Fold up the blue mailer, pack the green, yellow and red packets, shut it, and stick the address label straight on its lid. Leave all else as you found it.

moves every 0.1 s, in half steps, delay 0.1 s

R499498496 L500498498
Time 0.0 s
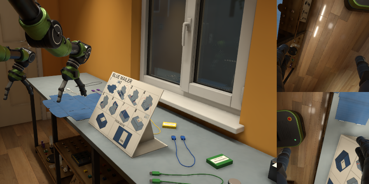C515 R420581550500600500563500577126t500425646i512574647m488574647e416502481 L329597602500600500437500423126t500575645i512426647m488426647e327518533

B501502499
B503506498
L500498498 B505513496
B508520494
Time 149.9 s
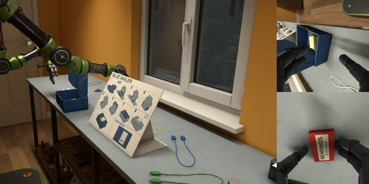C515 R492617613506598518406500534056t500464645i512539646m488536647e402534568 L359588670542564436465577554066t500542645i512459647m488459646e290560630

Rt500512498i500488499
Rt500496501i500497500m500501500
Rt500491502i500502502m500503501
Rt500491502m500504501
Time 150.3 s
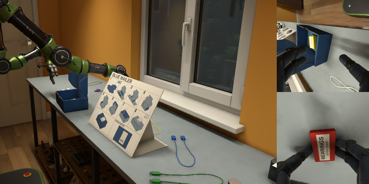C515 R493617613506598518406500534047t500468645i512532646m488533646e402534568 L359588670542564436465577554066t500542645i512459647m488459646e290560630

Rt500498501m500501501
R498502498t500506499i500498500m500497500
Rt500513497i500494499m500492498
Rt500517495i500490498m500488497
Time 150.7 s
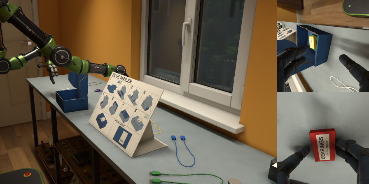C515 R493617613506598518406500534045t500470645i512532646m488531646e402534568 L359588670542564436465577554066t500542645i512459647m488459646e290560630

Rt500498501i500499501m500500501
Rt500495502i500500501m500501501
Rt500502500i500497500m500497500
Rt500511497i500492499m500492498
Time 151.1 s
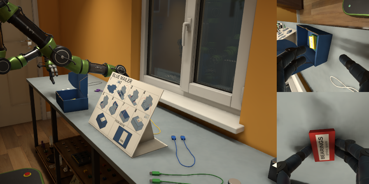C515 R493617613506598518406500534045t500469645i512531646m488531647e402534568 L359588670542564436465577554066t500542645i512459647m488459646e290560630

Rt500517495i500488498m500488497
Rt500514496
Ri500487498m500487497
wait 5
R492464508500510500500
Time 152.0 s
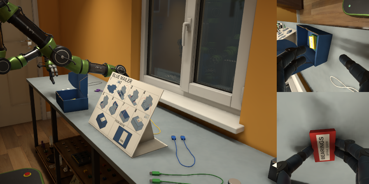C515 R493617613506598518406500534040t500473644i512530646m488530646e402534568 L359588670542564436465577554066t500542645i512459647m488459646e290560630

R479430517500520500500
R447422522500534498500
R411440516500542498500
R382466487500538500500
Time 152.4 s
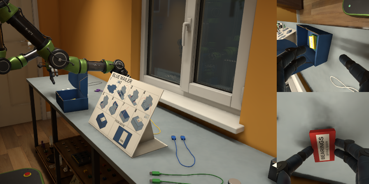C515 R487608616509598517412500547040t500473644i512530646m488530646e394539568 L359588670542564436465577554066t500542645i512459647m488459646e290560630

R372478458500530500500
R369484434500522502500
R369486424500516502500
R369486420500514502500
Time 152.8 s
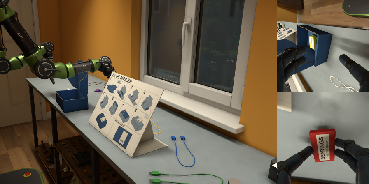C515 R468605609512598516420500559040t500473644i512530646m488530646e377551559 L359588670542564436465577554066t500542645i512459647m488459646e290560630

R369488420500514502500
R369488418500514502500
R369486420498514502500
R367484422498514502500
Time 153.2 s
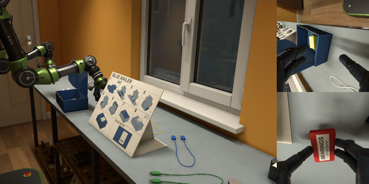C515 R448603596513598515424500565040t500473644i512530646m488530646e359558547 L359588670542564436465577554066t500542645i512459647m488459646e291560630

R367482426498516502500
R363474440500520502500
R362464460500524500500
R362452486500530500500
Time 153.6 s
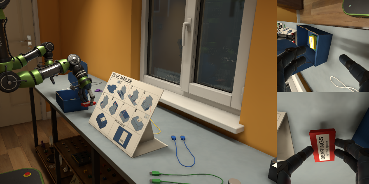C515 R427600587514598513431500572040t500473644i512530646m488530646e344560535 L359588670542564436465577554066t500542645i512459647m488459646e291560630

R367444512500532500500
R378444545504526498500
R393452573508514492500
R417468602510502492500
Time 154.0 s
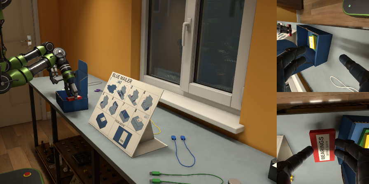C515 R408591591518597513442500582040t500473644i512530646m488530646e341559529 L359588670542564436465577554066t500542645i512459647m488459646e291560631

R441486624512494493500
R462500638508488496500
R476510645506488500500
R484514647502488502500
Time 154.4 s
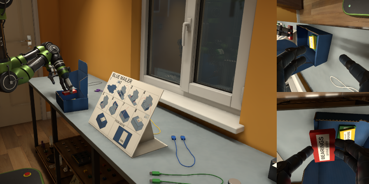C515 R400591614521596518438499579040t500473644i512530646m488530646e346560538 L359588670542564436465577554066t500542645i512459647m488459646e291560631

R488514642502490502500
R489510604500492502500
R493504560
hold
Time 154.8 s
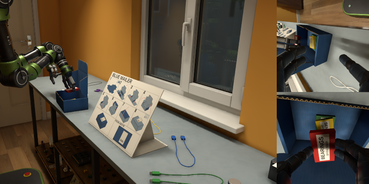C515 R399592629520596518435499576040t500473644i512530646m488530646e351558552 L359588670542564436465577554066t500542645i512459647m488459646e291560630

hold
hold
hold
R500528500498504504500t500512497i500487496
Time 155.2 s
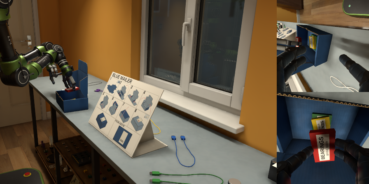C515 R399592630519596519435498576040t500473644i512530646m488530646e351558553 L359588670542564436465577554066t500542645i512459647m488459646e291560630

R500554500494508506500
R500578500490512508500
R498582500490512508500
R498570500492510506500
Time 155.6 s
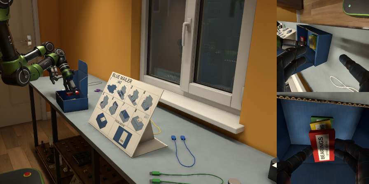C515 R399602631517598514439499579040t500473644i512529646m488529646e352557555 L359588670542564436465577554066t500542645i512459647m488459646e291560630

R498552498t500510498i500491498m500491498
R498530498498502502500t500503500i500497500m500497500
R498514498t500499500i500501500m500501500
Rt500498500i500502500m500502500
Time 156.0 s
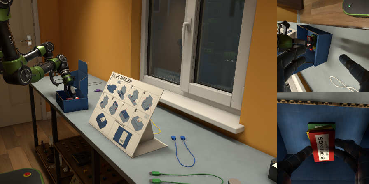C515 R399609631515598511441500581042t500471645i512530646m488530646e352557557 L359588670542564436465577554066t500542645i512459647m488459646e291560630

Rt500497500i500503500m500504500
Rt500497500i500504500
R500500498i500503500
Rt500497500i500501500
Rt500497500m500501500
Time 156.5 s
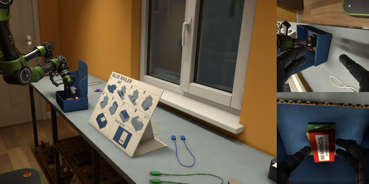C515 R399609631515598511441500581050t500466645i512534646m488533646e352557557 L359588670542564436465577554066t500542645i512459647m488459646e291560630

hold
Ri500500501
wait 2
R498454494508496500500 L526468501498480492500t500502500i500499500m500499500
R499414484516494505500 L556438502495460484500
R500388464531496517500 L580412502489444477500
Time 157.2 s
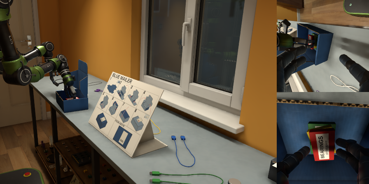C515 R399604630515598514440497580051t500465645i512534647m488534646e352558555 L363584671548562439464578551067t500543645i512459647m488459646e291560630

R499394440543498532500t500496500i500504499m500504500 L592402496485440477500i500499500
R497414422550502546500t500490500i500510499m500510500 L597400490483442479500
R498436414554506554500i500509500 L599400484483446481500
R498454412553506560500 L601404476485450485500
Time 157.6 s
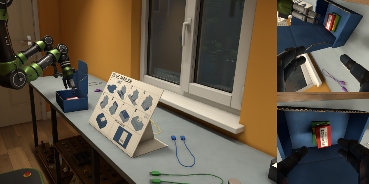C515 R398589619491591540446462575068t500457645i512542646m488542647e350559543 L380567670574550455459586530068t500544645i512458647m488458646e292560632

R498468412553506562500 L601406470487454487500
R496488416551506558500i500501500 L602410460488460489500
R495510426548504552500 L600412450490464492500
R494526448536504536500 L599416440492468492500
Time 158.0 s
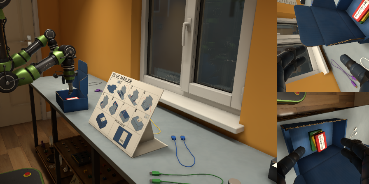C515 R398587608469573561463432563071t500455645i512543647m488543646e343560534 L394555666584545469459589518068t500544645i512458647m488458646e296560636

R497536472 L599420432494472492500
R496532490 L597424428494474492500
R496528500 L597428426496476492500
L593444426496476492500
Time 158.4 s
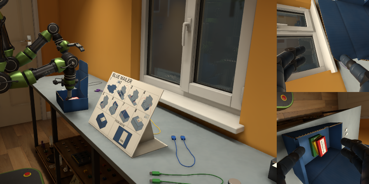C515 R397592605464564568470423556068t500458645i512543647m488543646e340559533 L412542654590541482460591508069t500544645i512458647m488458646e306559639

Rt500498501 L585466430498480492500
Rt500496501 L556488446498486494500t500499500
Rt500494501 L523504467500492496500
Rt500493501 L487508477500496496500
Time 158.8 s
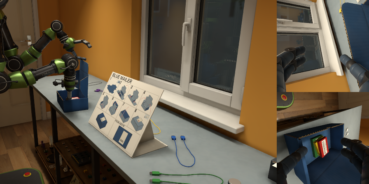C515 R397592605464564568470423557066t500460645i512543647m488543646e340559533 L421539646592538489462592505067t500543645i512458647m488458646e312557637

Rt500491501 L461508478500498496500
Rt500490501 L445508472498500494500t500503500
Rt500490501 L433512467498502494500
Rt500489500 L416526458498502492500t500505500
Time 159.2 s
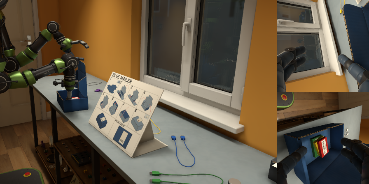C515 R397592605464565567469424557067t500459646i512543647m488543646e340559533 L413540642593536489465593505063t500539645i512458647m488458646e305559635

L404542450498502490500t500507501
Rt500488500 L408558452t500509501
Rt500488500 L428570461496500492500t500512501
Rt500488500 L457580474t500516501
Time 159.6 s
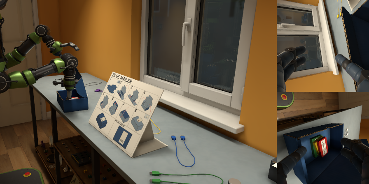C515 R397592605465565568469424557069t500458645i512543647m488543646e340559533 L400545636594533489467594505060t500536645i512458647m488458646e284559632

Rt500488500 L483582487t500516500
Rt500487500 L498574498t500512500
Rt500486500 L510566504500500496500
Rt500485500 L523560513500500496500t500505500
